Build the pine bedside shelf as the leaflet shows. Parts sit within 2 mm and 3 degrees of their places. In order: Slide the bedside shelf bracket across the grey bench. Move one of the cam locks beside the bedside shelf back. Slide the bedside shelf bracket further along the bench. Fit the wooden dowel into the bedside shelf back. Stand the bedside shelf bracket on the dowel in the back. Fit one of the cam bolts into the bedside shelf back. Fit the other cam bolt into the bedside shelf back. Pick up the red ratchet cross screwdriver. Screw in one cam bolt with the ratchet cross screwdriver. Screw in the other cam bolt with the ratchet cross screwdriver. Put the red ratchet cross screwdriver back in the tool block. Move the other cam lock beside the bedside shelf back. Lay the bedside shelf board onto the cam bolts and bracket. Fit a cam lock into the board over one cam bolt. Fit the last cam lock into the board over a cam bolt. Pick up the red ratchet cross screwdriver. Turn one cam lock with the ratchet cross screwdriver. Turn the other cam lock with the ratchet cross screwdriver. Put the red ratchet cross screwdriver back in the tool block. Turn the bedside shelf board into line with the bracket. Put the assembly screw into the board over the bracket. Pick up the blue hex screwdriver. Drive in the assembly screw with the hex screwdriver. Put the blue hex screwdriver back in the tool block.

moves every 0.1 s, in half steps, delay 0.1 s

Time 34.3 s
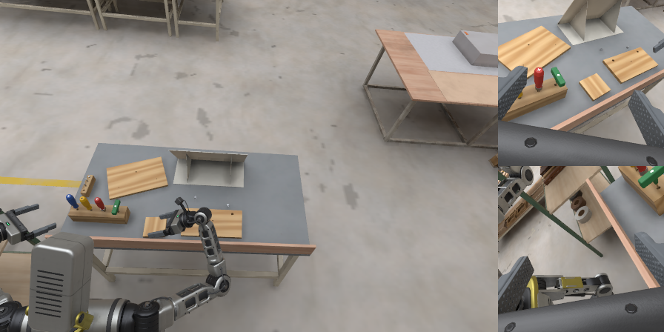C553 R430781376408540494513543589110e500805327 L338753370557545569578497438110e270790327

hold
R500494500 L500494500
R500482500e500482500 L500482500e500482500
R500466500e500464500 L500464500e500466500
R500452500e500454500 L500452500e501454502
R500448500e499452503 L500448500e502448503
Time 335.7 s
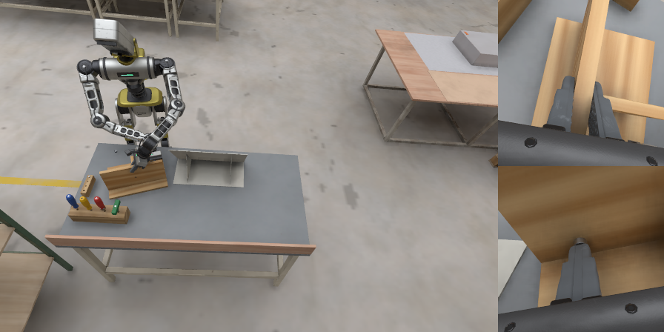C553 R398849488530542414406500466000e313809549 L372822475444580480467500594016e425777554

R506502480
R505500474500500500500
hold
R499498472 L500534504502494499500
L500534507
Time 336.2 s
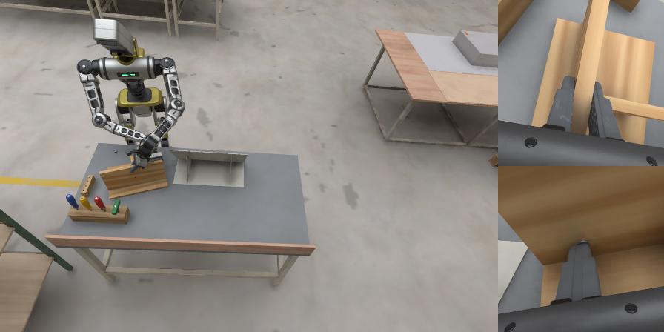C553 R400850487531543415406500465000e315808549 L372822474444580479467501594016e425777554

hold
hold
hold
R492498491 L500530504502496499500
R487498510 L500524504
R487504529 L501518502500498500500
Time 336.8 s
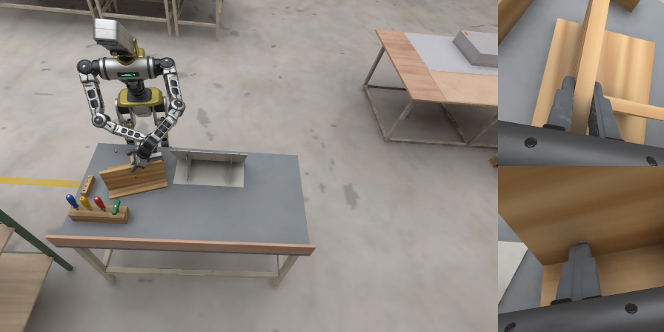C553 R399849487531542415406500466000e314808549 L372822474444580479467501594016e425777554

R485504537 L503514501500500500500
R490502522 L503512501
hold
hold
R495486515499496498500
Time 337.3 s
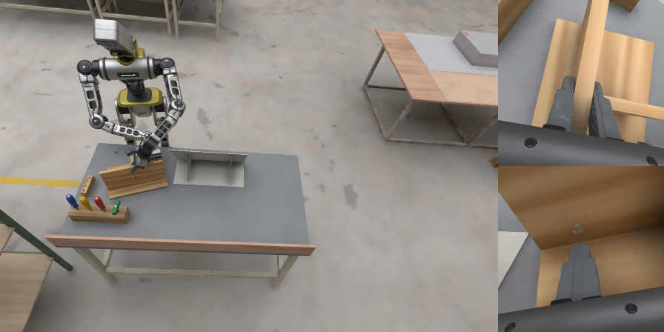C553 R397850493531542415406500466000e310811550 L372822474443580480467501594016e426778554

R485472528498492497510
R471462537496478490506
R462456540492462484508
R449448546490448480500
R444442554493440481504
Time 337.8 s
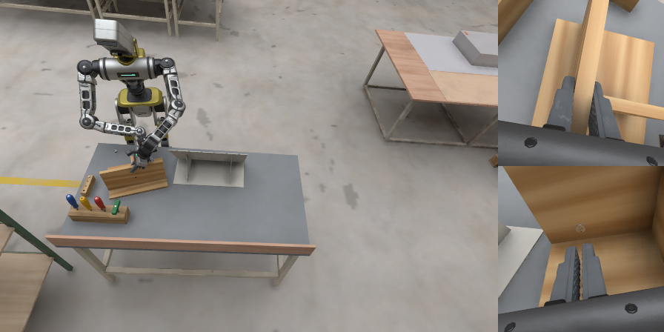C553 R391842500547537420413505451006e294810547 L372822474443580480467501595016e425777554

R439442557494434487500
R439446557497432495503
R439454557499432506500
R439460554500434512503
R441466546502440518500
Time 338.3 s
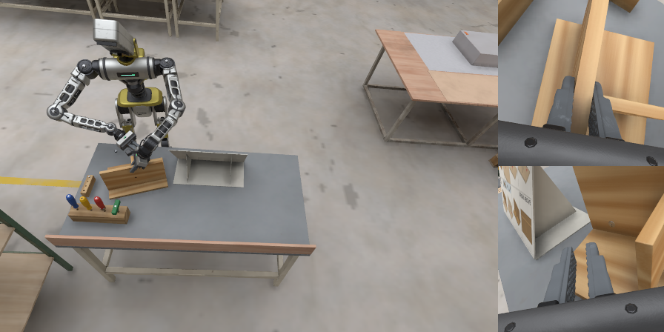C553 R374828515586530459455508411013e258792545 L372822474443580480467501595016e425778554

R446472538499448522500
R448478534500452526504
R446484534501452532500e506378487
R442488531500454538503e516380492
R436496530498456546500e532380494
